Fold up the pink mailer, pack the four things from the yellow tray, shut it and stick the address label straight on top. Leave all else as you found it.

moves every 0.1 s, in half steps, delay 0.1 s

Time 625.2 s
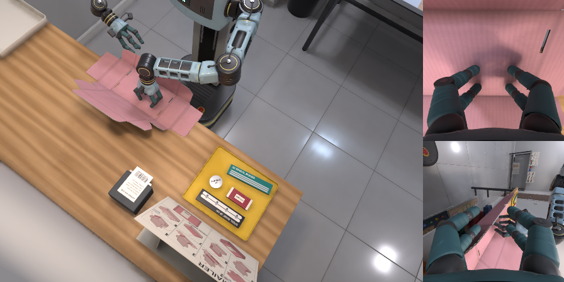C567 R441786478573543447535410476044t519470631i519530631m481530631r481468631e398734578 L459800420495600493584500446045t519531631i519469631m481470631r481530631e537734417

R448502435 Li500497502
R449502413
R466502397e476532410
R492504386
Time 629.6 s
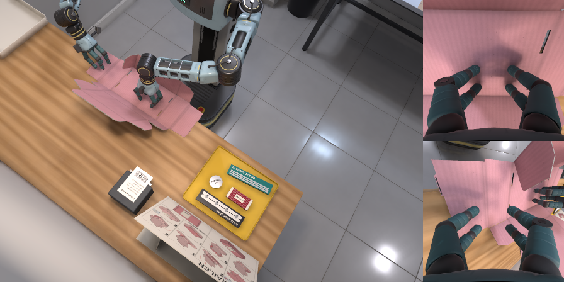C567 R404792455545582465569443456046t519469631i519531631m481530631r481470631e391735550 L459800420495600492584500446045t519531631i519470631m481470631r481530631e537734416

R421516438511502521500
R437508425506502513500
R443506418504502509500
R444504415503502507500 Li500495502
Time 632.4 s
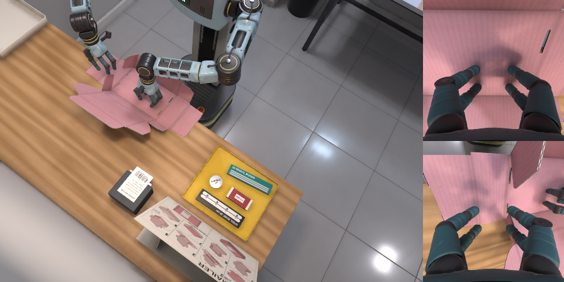C567 R413787448520596480580472448046t519469631i519531632m481531631r481470631e392728536 L459800420495600492584500446045t519531631i519470631m481470631r481530631e537734417

R552422473538498538500
R541446478530500529500
R525470487
hold
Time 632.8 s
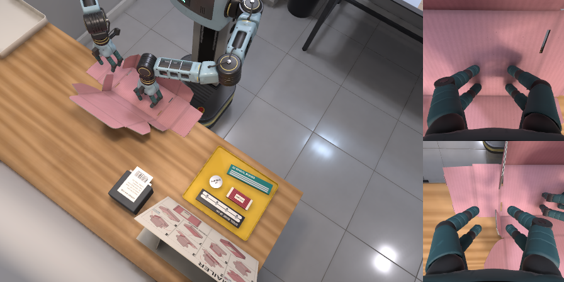C567 R420775445502600498584498445046t519469631i519531632m481531631r481470631e397719521 L459800420495600493584500446045t519530631i519469631m481470631r481530631e537734416

Li500497501
hold
hold
R508524494
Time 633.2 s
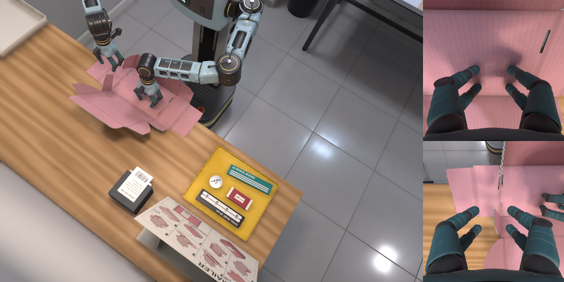C567 R420774445500600500584500445046t519469631i519531632m481531631r481470631e398717518 L459800420495600492584500446045t519530631i519469631m481470631r481530631e537734416

R516546491
R516568491
R509576496
R504572498
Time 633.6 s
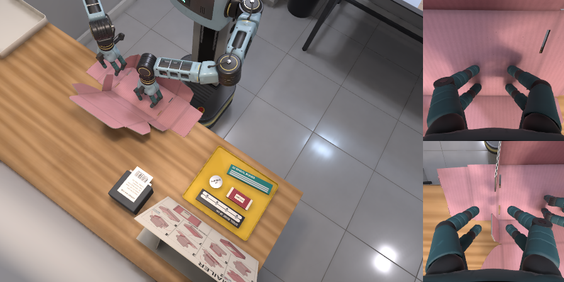C567 R422782444500600500584500445046t519469631i519531632m481531631r481470631e399720517 L459800420495600492584500446045t519530631i519469631m481470631r481530631e537734417

R500562500
R500542500
hold
hold
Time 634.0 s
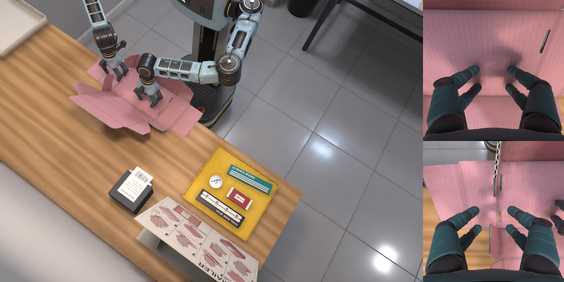C567 R422791444500600500584500445046t519469631i519531632m481531631r481470631e399724516 L459800420495600492584500446045t519530631i519469631m481470631r481530631e537734417

Li500498502
hold
hold
Lt500498501
hold
R498500501
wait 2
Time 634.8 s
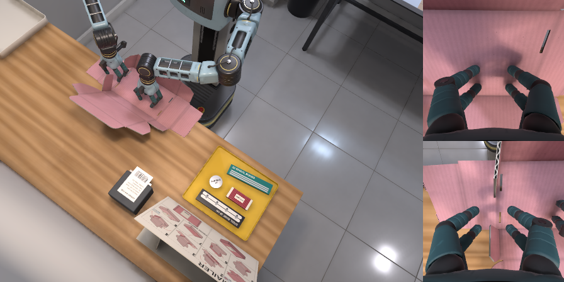C567 R422791444500600500584500445046t519469631i519531632m481531631r481470631e399724516 L459800420495600492584500446045t519531631i519470631m481470631r481530631e537734417

hold
Rt500491500i500492500m500492500r500508500
Rt500475500i500487499m500489500r500511500
Rt500477500i500487499m500482496r500517496 Li500497501
Rt500482500m500483495r500517495
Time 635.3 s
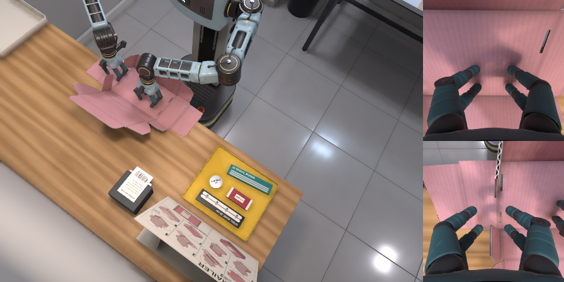C567 R422791444500600500584500445049t519460632i519526632m481526631r481475631e399724516 L459800420495600492584500446045t519531631i519470631m481470631r481530631e537734417

Rt500486499m500483495r500517495 Lt499498500
Rt500488499i500498500m500486496r500514496
Rt500488498m500487496r500513496
Rt500492498m500487495r500513495
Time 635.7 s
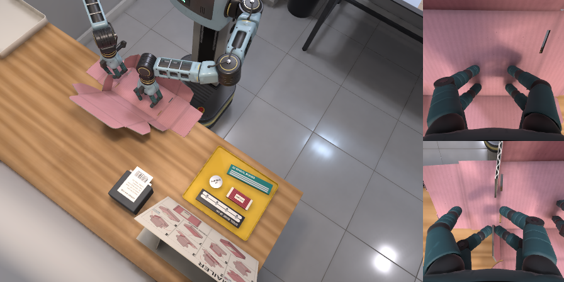C567 R422791444500600500584500445064t519437631i519517631m481508627r481492627e399724516 L459800420495600492584500446045t518531631i519469631m481470631r481530631e537734417

Rm500487494r500514494
hold
R499502498
Lt500498501
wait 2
R507508501503500503500
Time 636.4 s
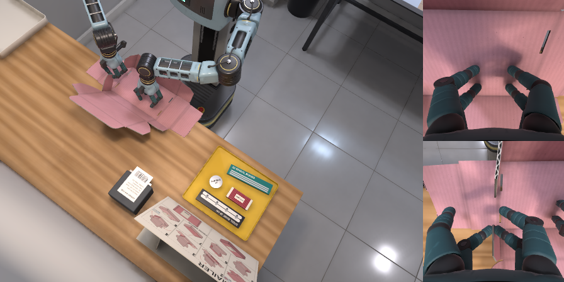C567 R422791444500600500584500445071t519430629i519517631m481507627r481493628e399724516 L459800420495600492584500446045t518531631i519469631m481470631r481530631e537734417

R517514504506500504500
R524520505508500508500 Li500497502
R527524506509500507500
R525528502509500507500
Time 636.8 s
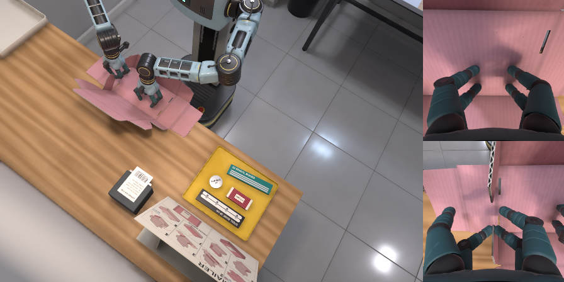C567 R425793445497600502584503445071t519430629i519517631m481507627r481493628e399725514 L459800420495600492584500446045t518531631i519469631m481470631r481530631e537734417

R523530499509500507500
R523530497509500507500
R520530496509500507500
R514530496
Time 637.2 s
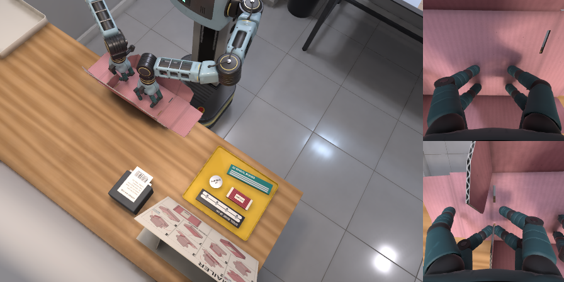C567 R429797446493600507583510445071t519430629i519517631m481507627r481493628e402726510 L459800420495600492584500446045t518531631i519469631m481470631r481530631e537734417

R507530495505500502500
R500528496504500498500 Lt500498500
R498526496 L503524501
R497520497 L503518501
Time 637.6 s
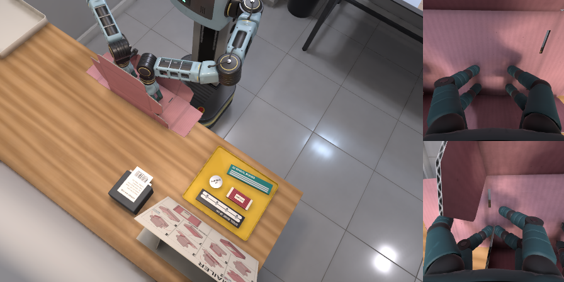C567 R431801445492599510583512446070t519430629i519516630m481507627r481493628e404727507 L459800420495600492584500446045t518530631i519469631m481470631r481530631e537734417

Ri500502502 L503512503
Ri500504503 L502504506t501499501i500498501
Ri500503503 L503492507
L509460516e511472495
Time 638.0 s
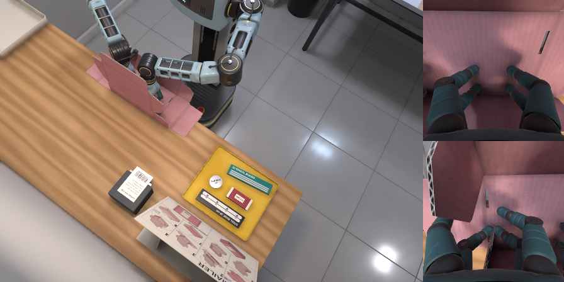C567 R431801445493599510583511446067t519430629i519513629m481507627r481493628e404728507 L460800420494600492584501446045t518529631i519468632m481470631r481530631e537734416

L515424524t500501500
L529404542502500499500i500502499
L544406557506500498500
L556422569517500508500t500501499
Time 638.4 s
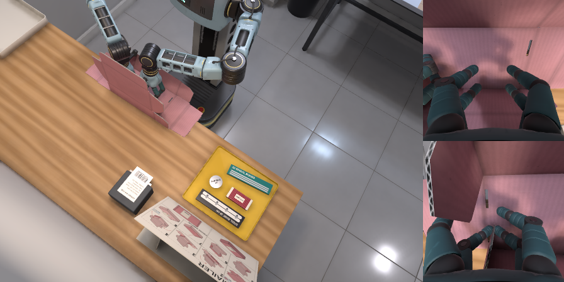C567 R431801445494599510583511446067t519430629i519513629m481507627r481493628e404728507 L463789425494599492584501446046t519530632i519468632m481470631r481530631e540729415

L563440575527498523500
L568460577537498541500
L572474580547496554500
L572482582550496561500
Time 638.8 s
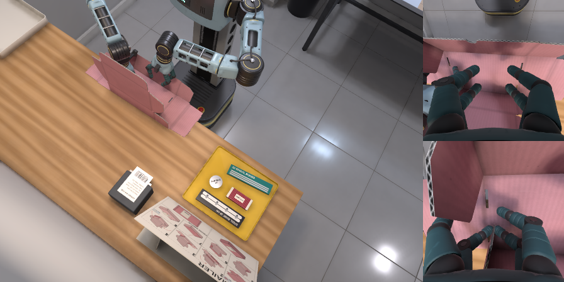C567 R431801445494599510583511446067t519430629i519513629m481507627r481493628e404728507 L472779437479598505583520448045t519530631i519469631m481470631r481530631e554727413

L569490584554494564500
L548510580549492568500
L521532574544488571500
L502548569540484572500
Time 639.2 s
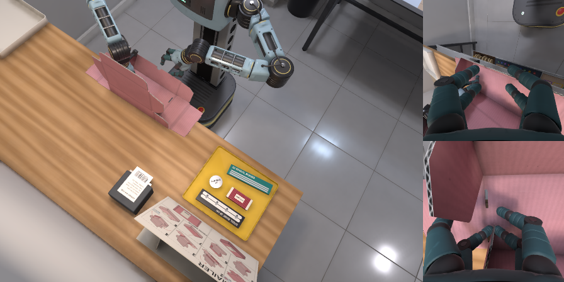C567 R431801445493599510583511446067t519430629i519512629m481507627r481493628e404728507 L482779451445579528569562462045t519531631i519469631m481470631r481530631e583734419

L490552563536484569500
L470544552528486555500
L449534537519490538500
L427526527511492526500
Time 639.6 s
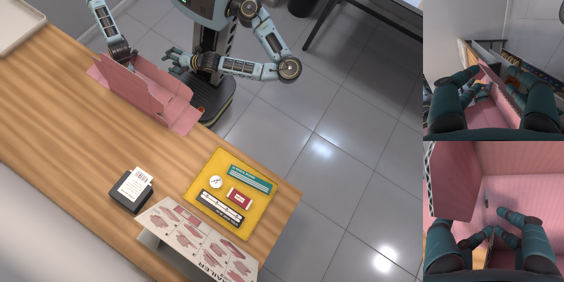C567 R431801445493599510583511446067t519430629i519513629m481507627r481493628e404728507 L479785460419548535544588481045t519531631i519469631m481470631r481530631e596742427

L421520519508494518500e445586498
L434502504506494513500e458568503
L453484488e476544506
L468474472e485516500
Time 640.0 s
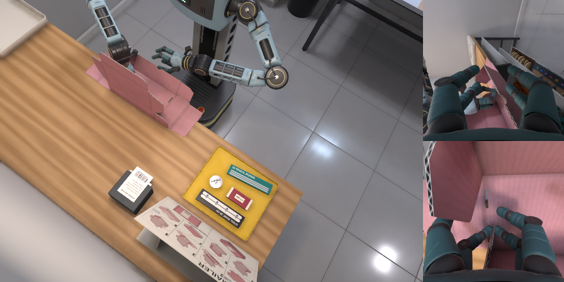C567 R431801445494599510583511446067t519430629i519513629m481507627r481493628e404728507 L467788463414538534535593486045t519531631i519469631m481470631r481530631e588754426

L472474466e487502495
L472478460
L472484460
L478490470
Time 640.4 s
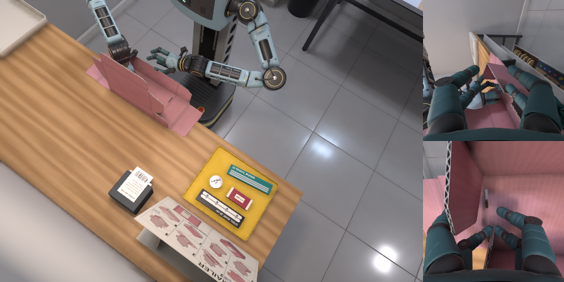C567 R431801445493599510583511446067t519430629i519512629m481507627r481493628e404728507 L463783457414537534535593487045t519531631i519469631m481470631r481531631e585755425

L487496484
hold
hold
hold
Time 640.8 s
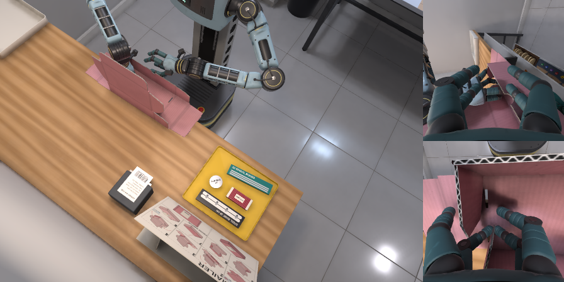C567 R431801445493599510583511446067t519430629i519512629m481507627r481493628e404728507 L461783454413537534535593487045t519531631i519469631m481470631r481531631e583754424

Rt500508502i500506503
Rt500516503i500508504 Lr500498500
Rt500530506i500510504
Rt500536504i500511504
Rt500535500
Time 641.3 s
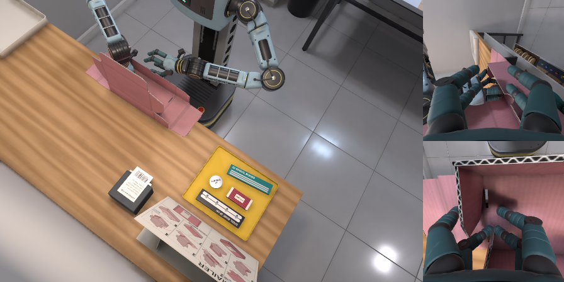C567 R431801445493599510583511446052t519445633i519513629m481507627r481493628e404728507 L461783454413537533535593487045t519531631i519469631m481470631r481532631e583754424

R494516502t500535494i500512504
Rt500533490
Rt500530487 Lr500497500
Rt500521491 Lr500497499
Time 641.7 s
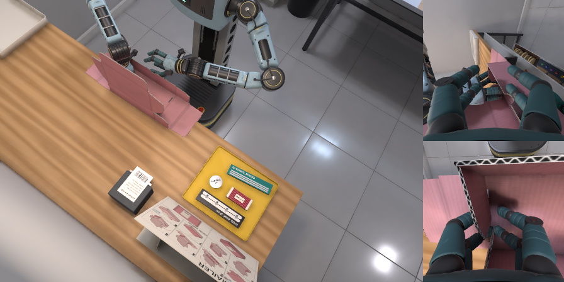C567 R431801445493599510583511446009t519488630i519514629m481507627r481493628e404728507 L461783454413537533535593487045t519531631i519469631m481470631r481531631e583754424

Rt499521489i500511504
hold
hold
Rt500504497i500499503
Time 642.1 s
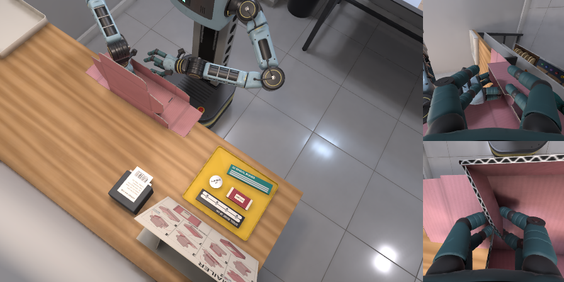C567 R430801445493599510583511446000t518502626i519517629m481507627r481493628e404728507 L461783455413537533535593487045t519531631i519469631m481470631r481530631e583754424

Rt501505495i500494502 Lr500498500
Rt501507493i500492502 L523502499497506493500t500512501i500488500m500487500r500512501
R498518501499500503500t501512489i500492501 L565504505490516482500t500523500i500477500m500477500r500526500
Rt501517486 L600506505480530474500m500478500r500529499
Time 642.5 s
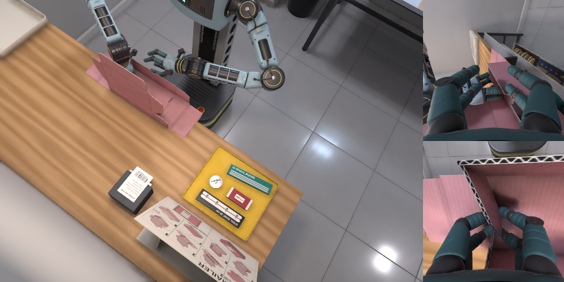C567 R430801445494599510583511446000t519499627i519514629m481507627r481493628e404728507 L461783454414538534535593486048t519532631i519468631m481468631r481531631e583754424

R496518502495500504500t501521484i500494502 L613510499467542475500r500517499
L607512486452556484500r500505499
R498518501495500504500 L594518475440568493500r500499500
R498520501495500504500t499508498i500504502 L585520465430576500500
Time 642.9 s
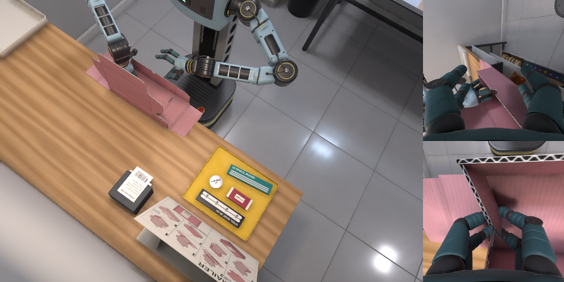C567 R430801445493599508584510446000t519500625i519515630m481507627r481493628e404728508 L479784454427554541542583464089t519553631i519447631m481448631r481555631e594745426

R498520501495500504500t498511496i500506502 L581522461426580501500
R498520501495500504500t497516494i500508503 L580522459425580504500
R498520501495500504500t498520490i500507503 L579522461425580504500
R499520498495500504500t500521486i500504503 L579522461425580504500
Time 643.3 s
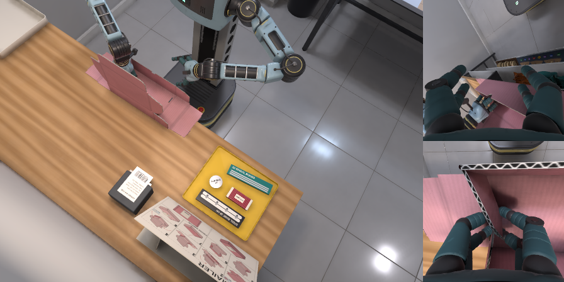C567 R430801445492600505584509446000t518501627i519516629m481507627r481493628e403727509 L493788449445571543516560422091t519553631i519447631m481447631r481554631e599740428

R501520497493500505500t501521484i500500503 L581522461423582503500
L581524461423582503500
R503522497493500505500 L582524458423580503500
Ri500499502 L561520454438566503500
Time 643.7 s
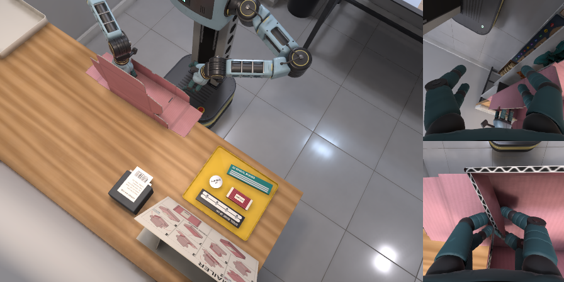C567 R430801445492600502584508446000t517505627i519518629m481507627r481493628e402727510 L506792443460586530475521406091t519553631i519446631m481447631r481554631e604736432

Ri500496502 L524514444461542501500
Ri500492502 L483508435482520499500
L459504431
L445502439
